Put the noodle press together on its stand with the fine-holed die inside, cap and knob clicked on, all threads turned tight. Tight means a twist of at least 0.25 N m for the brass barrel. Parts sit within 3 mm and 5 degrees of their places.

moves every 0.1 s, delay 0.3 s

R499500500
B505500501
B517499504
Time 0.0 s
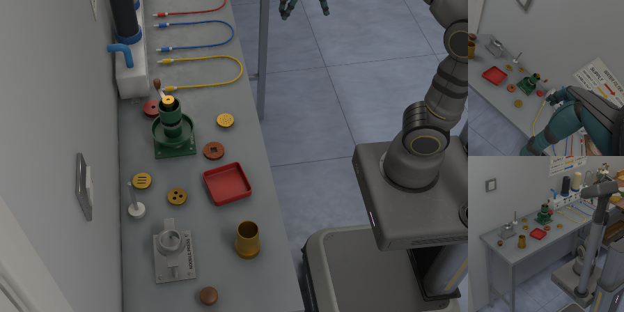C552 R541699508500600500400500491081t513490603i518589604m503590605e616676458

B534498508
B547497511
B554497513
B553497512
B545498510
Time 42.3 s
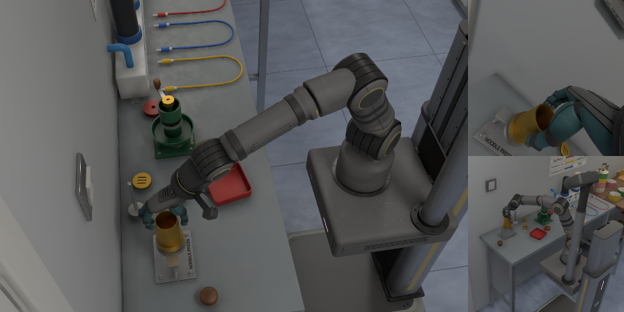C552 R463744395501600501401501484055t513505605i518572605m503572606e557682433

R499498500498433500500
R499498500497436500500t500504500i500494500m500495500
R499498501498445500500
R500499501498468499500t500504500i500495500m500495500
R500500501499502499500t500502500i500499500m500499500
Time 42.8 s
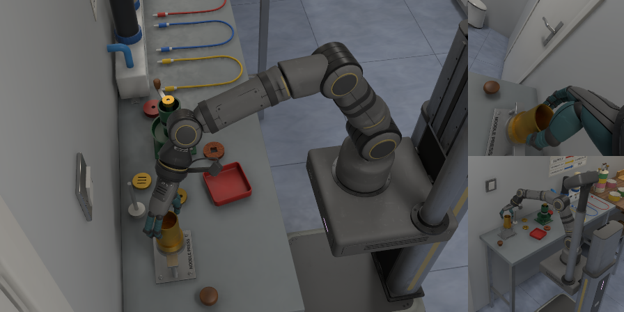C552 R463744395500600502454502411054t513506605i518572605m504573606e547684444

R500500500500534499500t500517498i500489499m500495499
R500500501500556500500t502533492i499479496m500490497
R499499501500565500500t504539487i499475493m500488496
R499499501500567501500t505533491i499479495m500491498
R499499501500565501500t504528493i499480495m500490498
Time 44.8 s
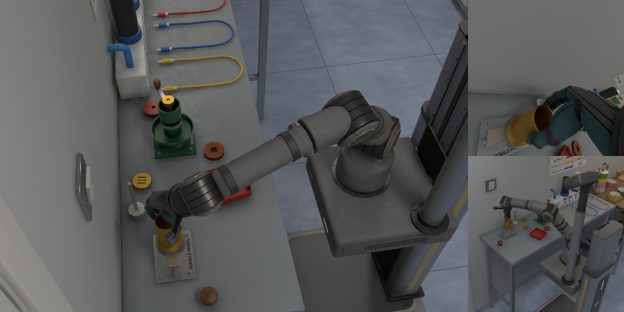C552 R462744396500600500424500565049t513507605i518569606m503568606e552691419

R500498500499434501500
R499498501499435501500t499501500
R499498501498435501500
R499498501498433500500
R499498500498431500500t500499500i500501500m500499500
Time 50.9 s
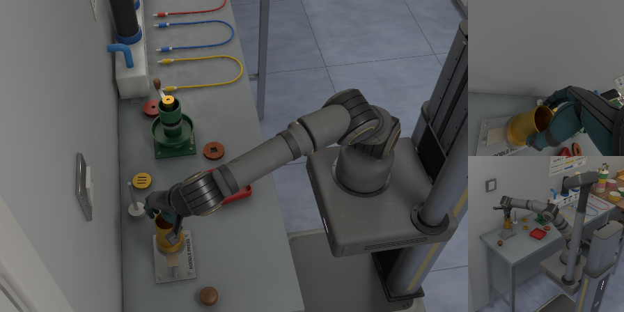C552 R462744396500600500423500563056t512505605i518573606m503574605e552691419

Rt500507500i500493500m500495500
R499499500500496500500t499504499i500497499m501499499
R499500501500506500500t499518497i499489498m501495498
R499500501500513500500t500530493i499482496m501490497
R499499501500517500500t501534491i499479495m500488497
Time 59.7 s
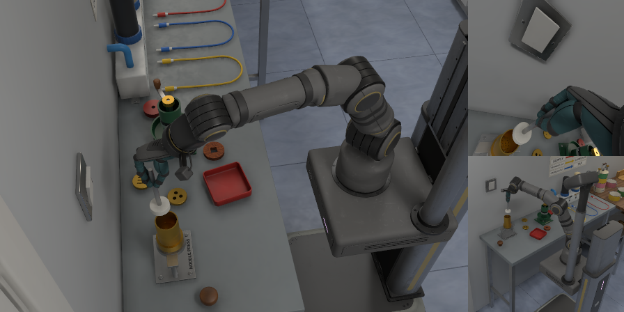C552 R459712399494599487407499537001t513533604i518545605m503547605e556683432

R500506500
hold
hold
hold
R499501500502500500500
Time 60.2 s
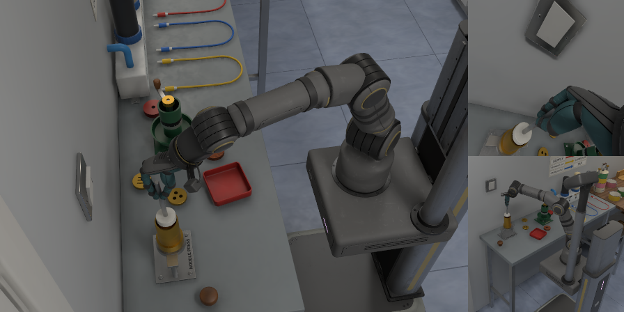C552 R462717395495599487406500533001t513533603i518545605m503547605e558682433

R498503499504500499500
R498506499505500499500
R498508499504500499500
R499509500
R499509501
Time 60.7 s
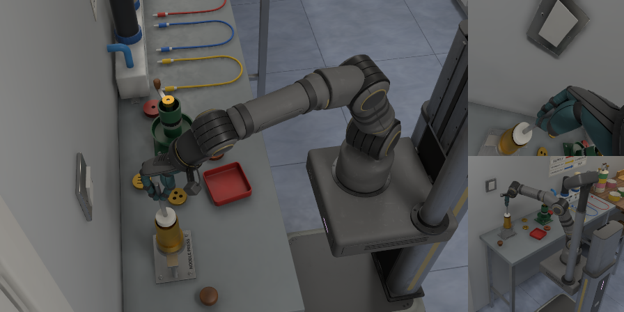C552 R462718395496599489406499533001t513533603i518545605m503547605e558682432

R499507501501500500500
hold
Rt500508498
hold
hold
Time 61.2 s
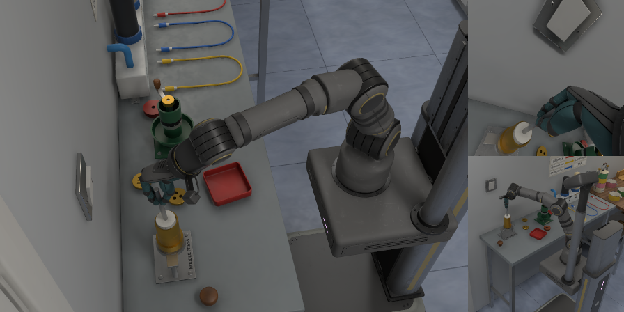C552 R461722395496600492406499533001t513533603i518545605m503547605e557683431

R500509502m501494497
R500520502
R501533503t500506498i500496499m500495498
R501538503i500497499e505499497
R501534503t499505498m500496498
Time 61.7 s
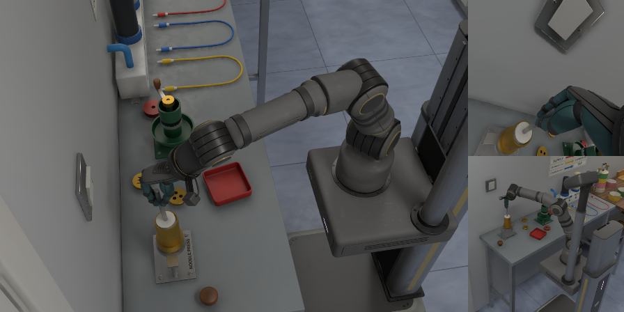C552 R461723395496600493406499533001t513533604i518545605m504547605e557683431

R501525502t499504499i499498499
R500514502t499503499i500499500m501497499
Rt500503499
hold
hold
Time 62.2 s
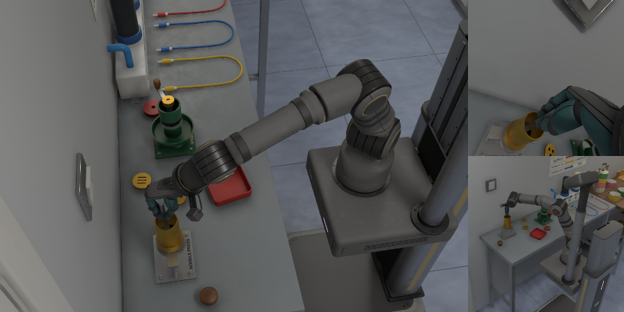C552 R462736395496600493406499533001t513532604i518544605m503547605e558683430

Rt500502499i500500499m500498499
R499501501500501500500t500501500i499500500m500499500
Rt500499500i500501500m500501500
R499501501500500500500t500499500i500502500m500502500
Rt500498500i500502500m500503500
Rt500498500i500503500m500503500
Rt500495500i500507500m500506500
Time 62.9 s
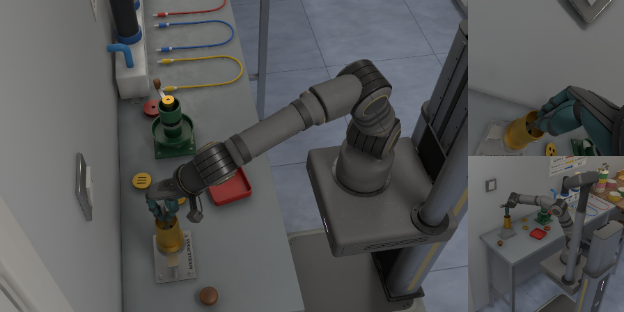C552 R462737396496600493406499534004t513530604i518545605m504547605e558683430

Rt500493500i500510500m500507500
hold
Rt500497500
hold
R500493501t500496500i500505500m500504500
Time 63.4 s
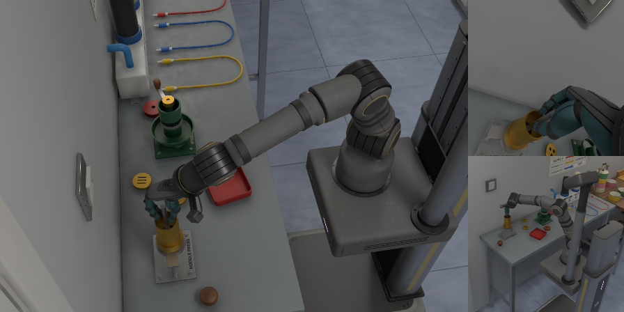C552 R462738396496600493406499533018t513524604i518554605m504555605e558683430

R500483501500499500500t500490500i500510500m500510500
R500474507500498500500t500485500i500515500m500515500
R500470518501496499500t500482500i500517500m500517500
R500474533501495500500t500484500i500515500m500515500
R501485547501495500500
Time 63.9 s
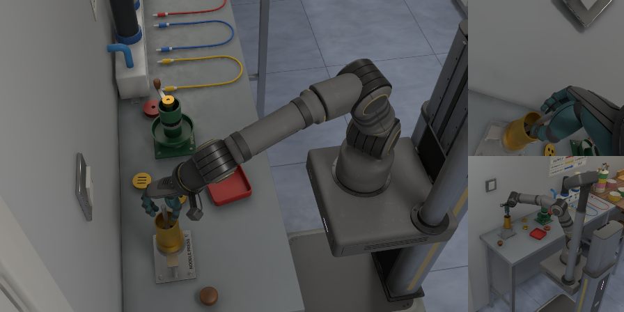C552 R462736396496600493406499533029t513519605i518561605m504561605e558683430

R501496559501495500500
R501502567501494499500
R501504571502494499500
R500504573502494499500
R498505573502494500500
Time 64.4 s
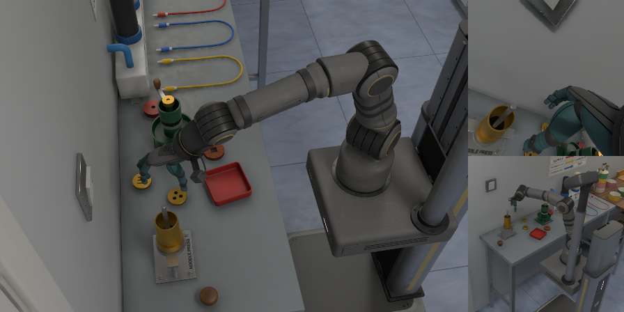C552 R462727412497600494404498526070t513498605i518580605m503580605e562679439

R495505573501494500500
R493505573501494500500
R490505573501494499500
R486505572502493499500
R483505572502493500500
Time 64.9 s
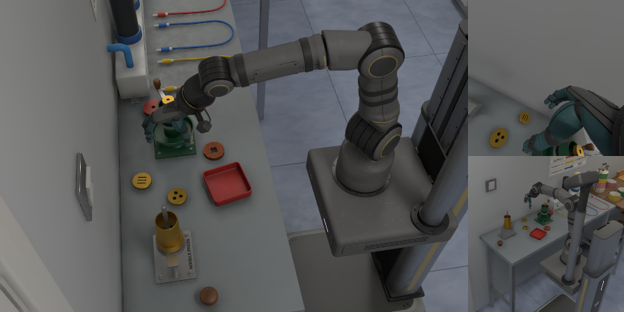C552 R462729439498600495402498518070t513498605i518581605m503581605e567676449

R480505571502493500500
R477505570502494500500
R474505568502493500500
R472505568502493500500
R472505566501493500500
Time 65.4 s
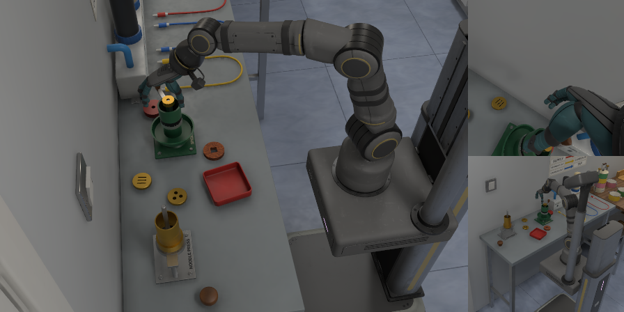C552 R456731472499600497400499508070t513498605i518581605m503581605e559678451

R473505565501494500500
R476509557501495500500
R480515548501496500500
R486526533501497501500
R492539519
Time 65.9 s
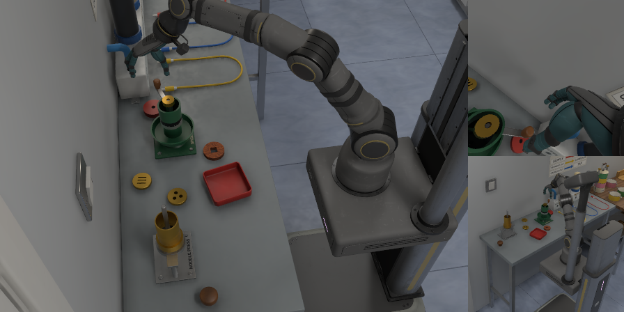C552 R445733500500600499400500499070t513498605i518581605m503581605e539689460

R497552508e493508500
R499563503e493507496
R500564500
R500558500
R500546500
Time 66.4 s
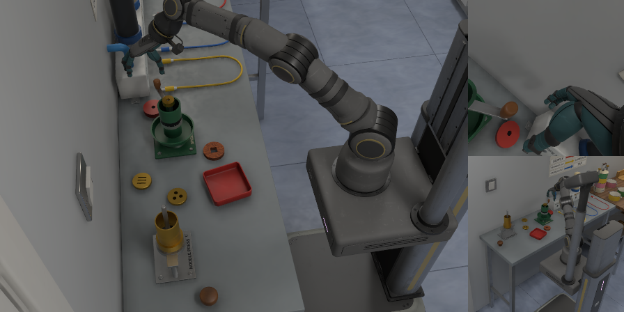C552 R441748511500600500400500495070t513498605i518581605m503581605e531700470

R500532500
R500519500
R500510499
hold
hold
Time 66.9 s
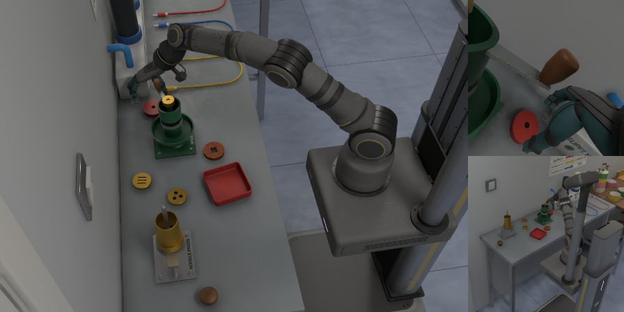C552 R441769511500600500400500495070t513498605i518581605m503581605e528703470

R500500500
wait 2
R501509500
R501517499
R501523499
R501521499t500502500i500497500m500497500
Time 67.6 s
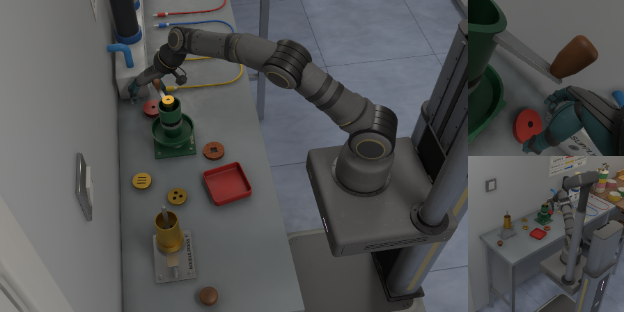C552 R441771511500600500400500495070t513498605i518581605m503581605e528704470

R501517500t500508500i500492500m500491500
R500510500t500511500i500488500m500488500
R500505500t500511500i500488500m500488500
Rt500506500i500488500m500488500
Rt500504500i500499500m500500499
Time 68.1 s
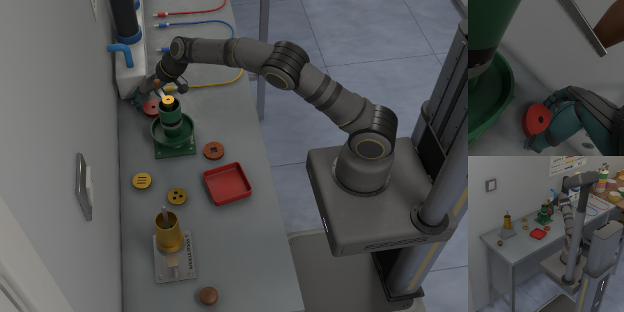C552 R441779511500600500400500496060t513502605i518575605m504575605e527706471

Rt500513500i499496500m500500499
Rt501523498i499492499m500498499
Ri499489499m500495499
Ri499487499m500492499
hold
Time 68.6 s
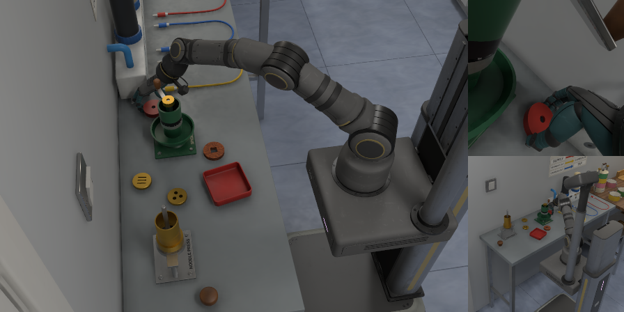C552 R441779511500600500400500495053t513505605i518570606m503571605e527706471

hold
R500490500
R500478500
R499459500
R499445500
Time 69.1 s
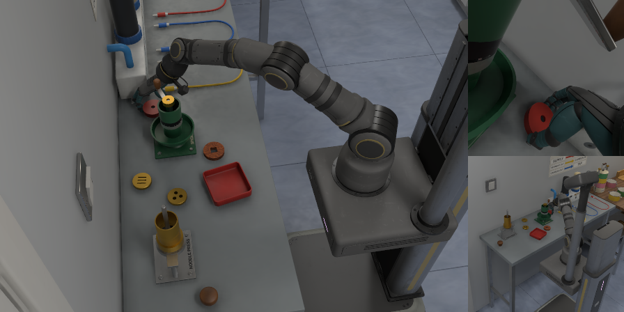C552 R441779511500600500400500495051t513507605i517571606m503571605e527706471

R500434500
R500430500
R501428498
R502429492
R504436478
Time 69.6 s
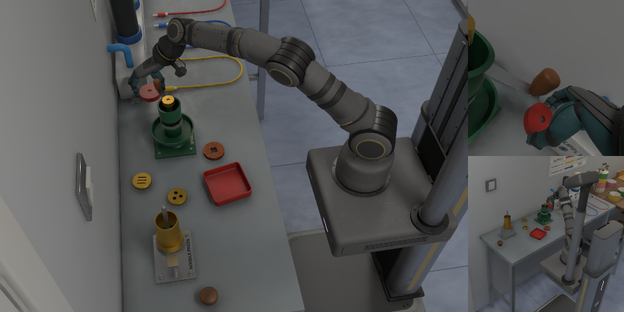C552 R441760511499600500400499495051t513507605i517570606m503570605e529702470

R507445463
R510461448
R512474438e525471463
R513483432
R513487430
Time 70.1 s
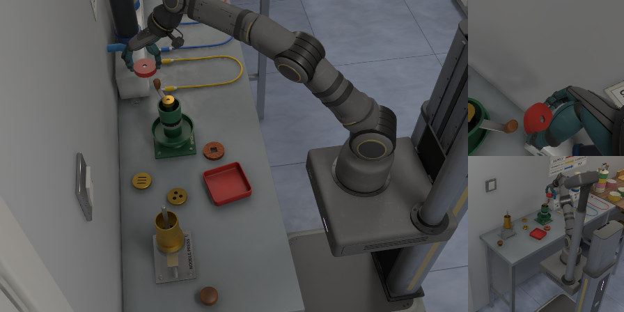C552 R442733503499600500400499496051t513507605i517570606m503570605e534696467

R513489430
R513489430t500520498m501493499
R513489430
R513489430
R514489430
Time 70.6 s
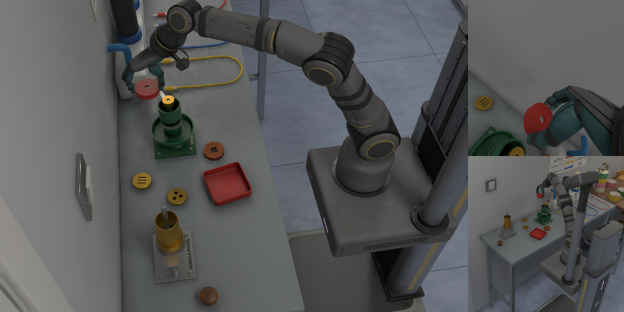C552 R447727475499600500400499496051t513507605i517570606m503570605e546684452

R513489430
R513488430
R513489430
R513489430
R513489430
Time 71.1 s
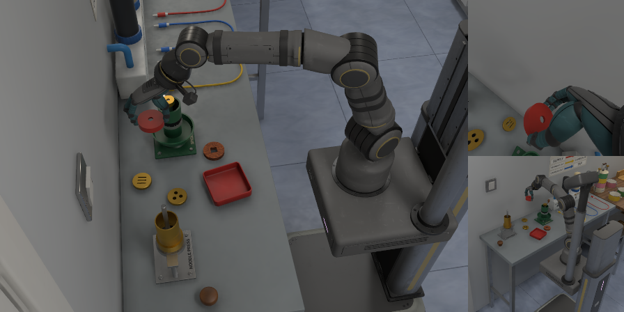C552 R453722445499600500400499496051t512507605i517570606m503570605e557680446

R513488431
R513490432
R512495437
R510503443e498507477
R508513459
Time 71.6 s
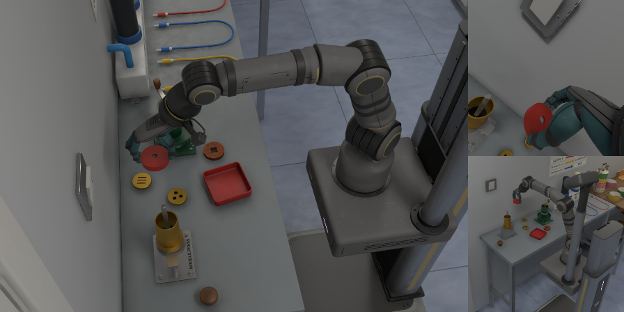C552 R458717416499600500400499496051t512507605i517570606m503570605e560679440

R505520474
R502520488
R500516496
R499509500
R500505501
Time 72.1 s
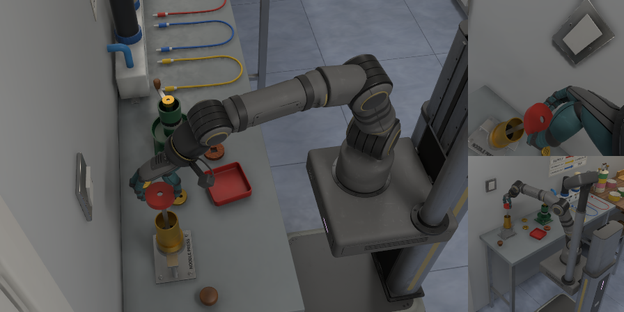C552 R461720397499600500400499496051t512507605i517570606m503570605e559682432

hold
hold
hold
R500501501501500499500
R501503500502500498500
R501506500
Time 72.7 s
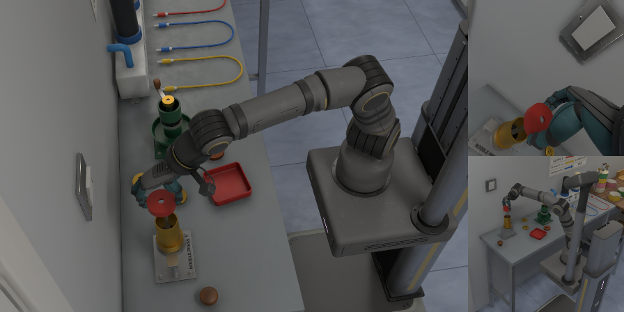C552 R462724396499600500400499496051t512507605i517570606m503570605e559682432

R501509500
R501510501
R500510501
R500507501
hold
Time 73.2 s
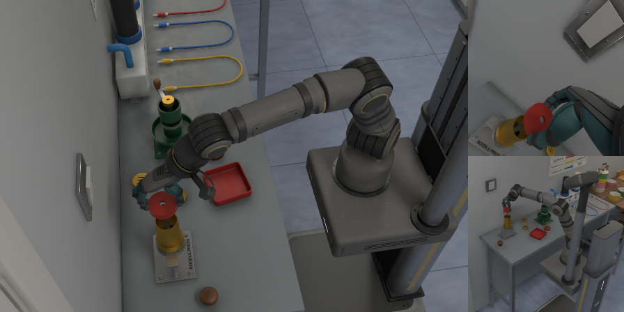C552 R462727395501600502400501496051t512507605i517570606m503570605e559682431

hold
hold
R499507500
R499516500t502524497i500485498m500492499
R500525500t504537491i500476495m500487498
R500529501t504544486i499471492m500484496
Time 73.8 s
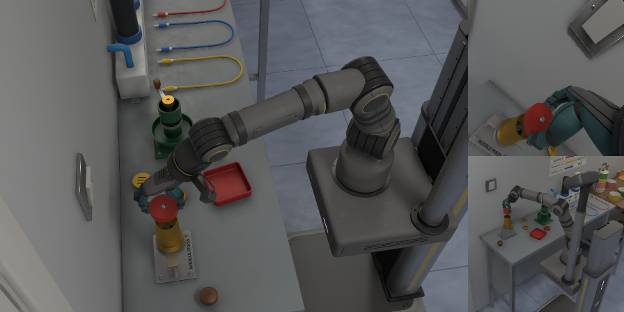C552 R462729396501600502400501496051t512507605i517570606m503570605e559682431

R500526501t505545485i499470492m501483496
R500521501
R500516501i499470492m501483496
R500513501
R500515501
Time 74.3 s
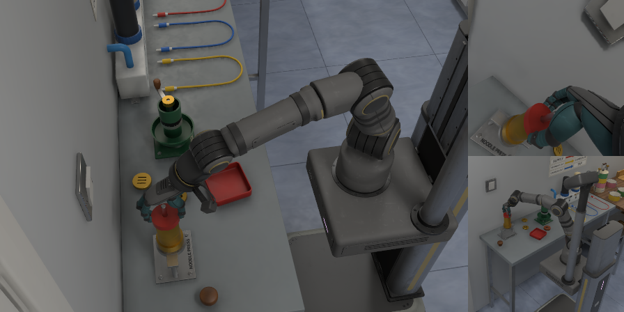C552 R462737395501600502400501496049t512508605i518569605m503569605e559682430

R500517501
R500516501
R500514500
hold
hold
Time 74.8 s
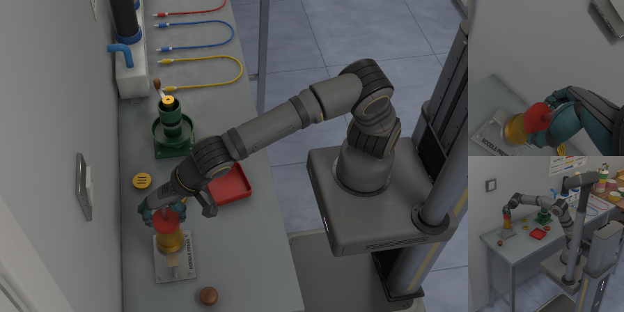C552 R462741395500600501400500496050t513507605i519569605m503569605e559683430

R500509500
R500504500
R500501500
R500499500
R500499500
hold
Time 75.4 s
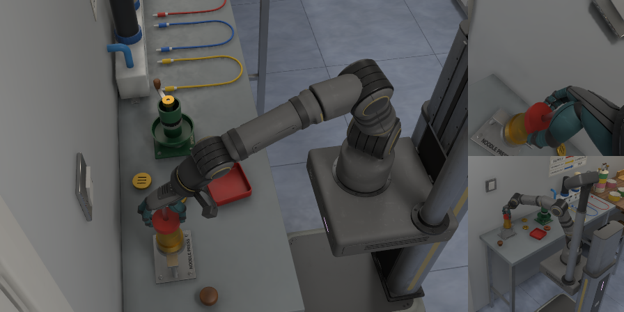C552 R462741395500600501400500496050t513507604i519569605m502569605e559683430

R500501501
hold
hold
R500499501
R500498501
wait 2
Rt503535491i498477495m501487497
R500498501500501499500t501513499i499492499m500496499
Rt500499500i500501500m500501500
Rt500499500i500501500m500501500
Rt500499500i500501500m500501500
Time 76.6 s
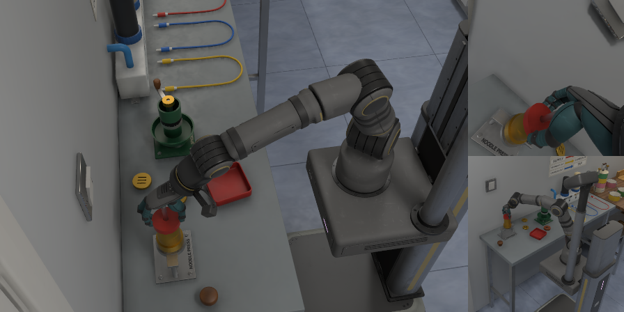C552 R462740395501600502400501496049t513507604i520569605m503569605e559683430

Rt500499500i500502500m500502500
Rt500495499i500505500m500505500
Rt500492499i499511500m500511500
Rt500493500i498509500m501509500
Rt500497501i498503500m501504500
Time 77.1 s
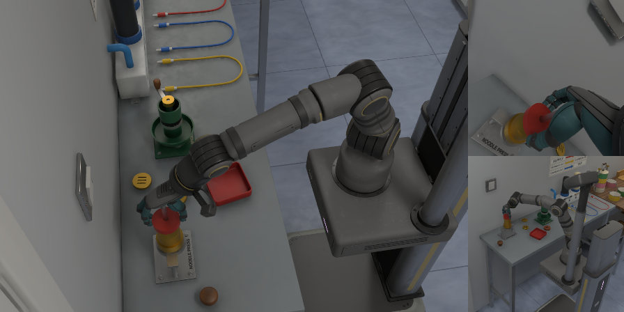C552 R462740395502600502400502496054t513504604i520572605m502572605e559683430

R500496500500498500500t500501501m501499500
R500487500500495500500t500502500i500498500
R503478497499491500500t500505500i500496500m500496500
R507474492499486500500i500496500m500495500
R513481484499482500500t500505500i500496500m500495500
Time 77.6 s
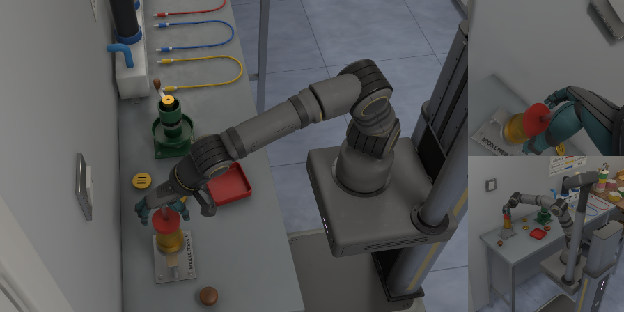C552 R462740395502600502400502496071t512497605i518581605m503581605e559683430

R520498475499479501500t500505500i500496500m500495500
R525516468499478501500i500496500m500496500
R529531464499477500500t500504500m500498500
R530539463499477500500t501516499i500490500m500494499
R531543463499478500500t500503500i500498500m500499500
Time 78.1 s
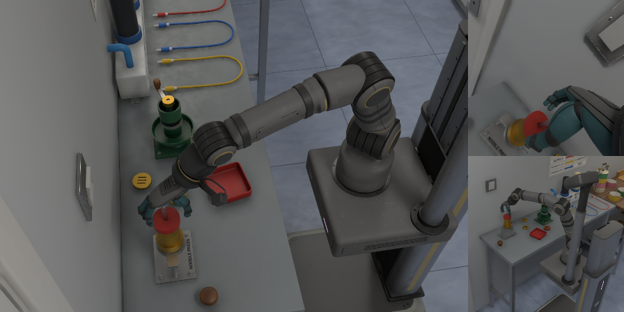C552 R466733391501600501403501476058t513504605i518575605m504574605e560681434

R528545465499480500500t500497500i500501500
R524549471499484500500
R517550479499488500500t500496500
R510545489499493500500
R505536495
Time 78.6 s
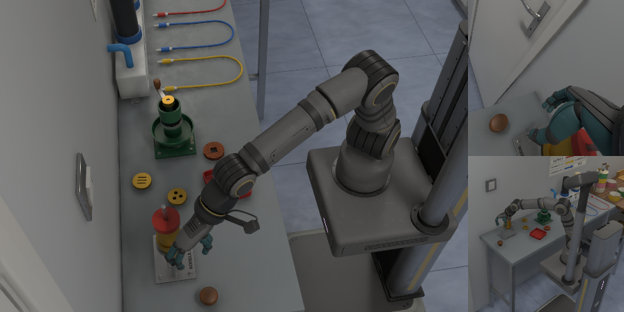C552 R478748375500600501415500447046t513511605i518570606m504571605e562681433

R501524500
R500514500
R499508501
hold
hold
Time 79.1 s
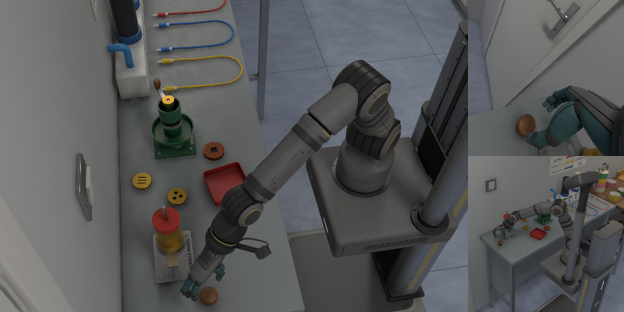C552 R483764369500600500422500438051t513507605i518571606m504571605e558683430

R500500501
hold
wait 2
R500507500
R501515499
R501521499
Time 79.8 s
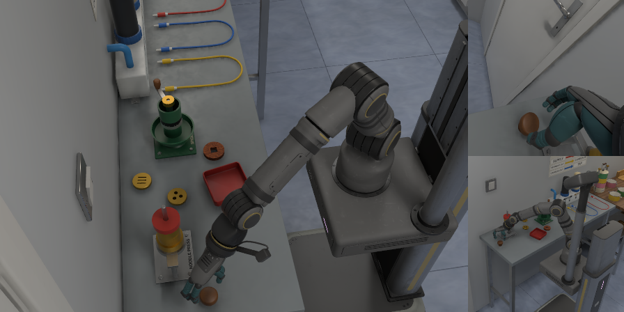C552 R483768369500600500422500438051t513507605i518571606m504571605e557684429

R500521500t500503500i500498500m500497500
R499515501t500508500i500492500m500491500
R499510501t500512500i500489500m500488500
R500505501t500511500i500488500m500488500
Rt500511500i500487500m500488500
